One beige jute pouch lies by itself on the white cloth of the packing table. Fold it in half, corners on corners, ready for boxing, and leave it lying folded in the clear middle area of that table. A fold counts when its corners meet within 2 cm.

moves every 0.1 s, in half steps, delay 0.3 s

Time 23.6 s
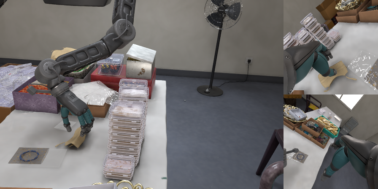C525 R382549440500600500491500400096t515488623i521606624m504606625r487607622e332547523 L449627438502600499408503539042t515482624i521425625m504425625r487425622e481558517

Li500514496m501513494r501513495
Li499513495m501512493r501513494
Li498513494m500512493r502512494
Li498512493m500511492r502512493
Li499512492m500511491r502511492
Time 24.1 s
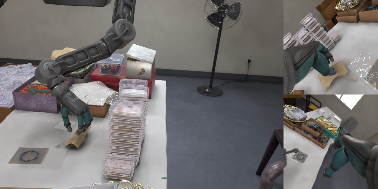C525 R382549440500600500491500400096t515488623i521606624m504606625r487607622e332547523 L449627438502600499408503539020t515479624i522444622m505444620r487443618e481558517

Li499510493m501510491r501510492
Li499507494m501509491r501510491
Li499504495m500508490r501509491
L501500503499500497500i500502496m500506491r501508491
L505504510494496487500i500502496m500503493r501505492
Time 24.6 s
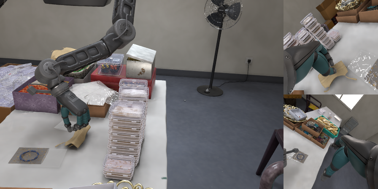C525 R382549440500600500491500400096t515488623i521606624m504606625r487607622e332547523 L449627438502600499408503539001t515479624i520463611m505462606r490462606e481558517

L510508518490490475500i500502496m500501494r501502494
L510512521487488468500i500502496m500500495r500501495
L508514517487488468500i500501496m500500495r500500495
L505516510491492480500i500501496m500500495r500500496
L501518506i500501496m500499495r500500496
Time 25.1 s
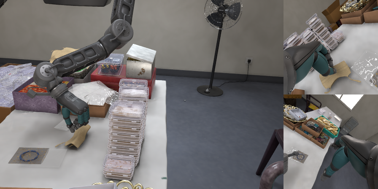C525 R382549440500600500491500400096t515488623i521606624m504606625r487607622e332547523 L451628441515599495407516534000t515479624i519468603m505469593r491471593e478559517

L502520501499500497500i500501496m500499496r500500496
L501520498i500501496m500499496r500500496
L499516497i500500496m500499496r500499496e485490493
L500514496i500500496r500499496e489488491
L502510494i500500496r500499496e488490492
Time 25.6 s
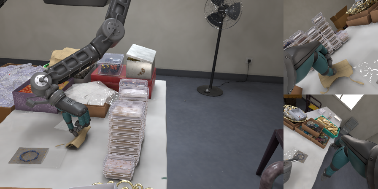C525 R382549440500600500491500400096t515488623i521606624m504606625r487607622e332547523 L452632443528596491409530529000t515479624i519469597m505468586r491471586e470558518

L500508496i500500496r500499496e491492496
Li500500496r500499497
L500502500i500500496
Li500500496
Li500499496
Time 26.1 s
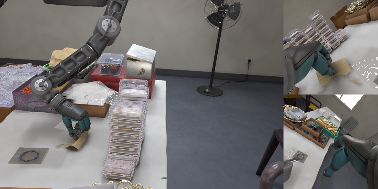C525 R382549440500600500491500400096t515488623i521606624m504606625r487607622e332547523 L452636442528596491409530529000t515479624i519470590m506467582r491470579e466556517

Li500499496
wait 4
L500502500
L500506500
hold
hold
hold
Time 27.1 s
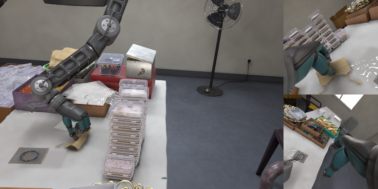C525 R382549440500600500491500400096t515488623i521606624m504606625r487607622e332547523 L452636442528596491409529529000t515478624i519469583m506467582r491470578e465555517

Lt500511500i500500504m500500505r500500506
Lt501500500i501500505m500495510r499496510
Li501500505m500495510r499495510
Li500500504m500496508r499494509
Li500500505m500499506r500497507
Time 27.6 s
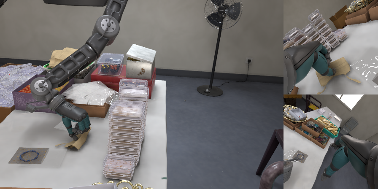C525 R382549440500600500491500400096t515488623i521606624m504606625r487607622e332547523 L452636441528596491409529529000t514480624i519469585m506467585r491470581e465555517

L503502499i500499505m500500505r500498506
Li500499505m500500505r500499505
Li500499504m500499504r500499504
Li500500504m500499505r500499504
Li500499504m500499505r500499504
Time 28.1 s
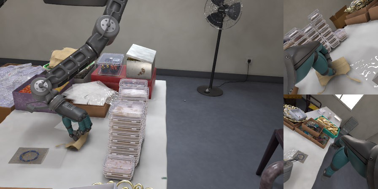C525 R382549440500600500491500400096t515488623i521606624m504606625r487607622e332547523 L452636441528596491409529529000t515478624i520468593m506462598r490463595e465555517

Li500499504m500499504r499499504
Li500499504m500499504r499499504
Li500499504m500499504r500499504
Li500499504m500499504r500499504
Li500499504m500499504r500499504
Li500499504r500498504
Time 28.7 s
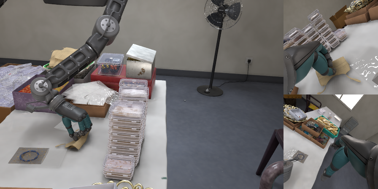C525 R382549440500600500491500400096t515488623i521606624m504606625r487607622e332547523 L452636441528596491409529529000t515477624i520467601m506461606r490462602e465555517

Li500498504r500498504
Li500498504
Li500498504
Li500498503
hold
hold
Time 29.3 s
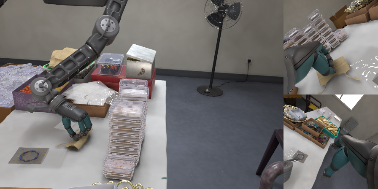C525 R382549440500600500491500400096t515488623i521606624m504606625r487607622e332547523 L452636441528596491409529529001t515477624i520464609m505459611r490459610e465555517

hold
Lt501496501i500497504m499495506r499493506
Lt501494501
Lt501495500i500497503m499495505r499494505
Li500496504m500497504r499496504
hold
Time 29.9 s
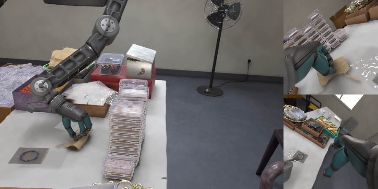C525 R382549440500600500491500400096t515488623i521606624m504606625r487607622e332547523 L452636441528596491409529529002t515476624i520461613m505458613r489458611e465555517

Li500497503
hold
hold
hold
L503504499503500507500
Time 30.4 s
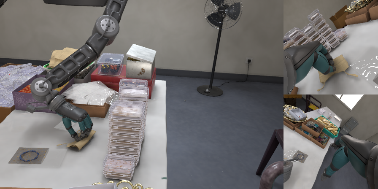C525 R382549440500600500491500400096t515488623i521606624m504606625r487607622e332547523 L452637442528596491409529529003t516471624i520456619m504452620r488450618e465555517

L503508499504500512500
L506508499505500515500e535504494
L504506500505500515500
L504504500503500509500
L502504501
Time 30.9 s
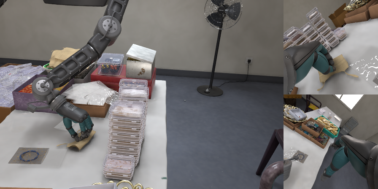C525 R382549440500600500491500400096t515488623i521606624m504606625r487607622e332547523 L452637441524597492408525529002t516471624i520455619m504452620r488450618e467556517

hold
hold
Li501496503m500492505r500492503
Li500490504m500491503r501491502
Li500491503m500491502r500491501
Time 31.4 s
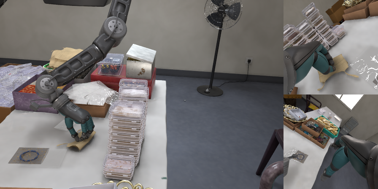C525 R382549440500600500491500400096t515488623i521606624m504606625r487607622e332547523 L453637441517598495406518530002t516470624i520455619m504452620r488450618e472556516

Li500492502m500492501r500492500
Li500491502m500491502r499491501
Li500490502m500490502r499490501
Li500490502m500490501r500492501
Li501490502m500491501
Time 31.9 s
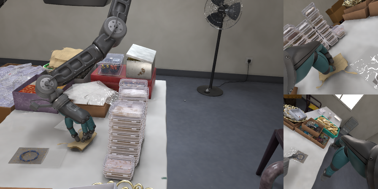C525 R382549440500600500491500400096t515488623i521606624m504606625r487607622e332547523 L453637441517598495406518530011t516470624i520447623m504441624r488438620e472556516

Li501489501
hold
hold
hold
hold
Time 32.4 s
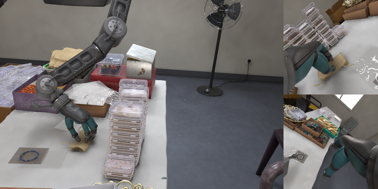C525 R382549440500600500491500400096t515488623i521606624m504606625r487607622e332547523 L453637441517598495406518530022t516469624i521434625m504429625r488429621e472556516

hold
hold
hold
hold
L502506501503500507500
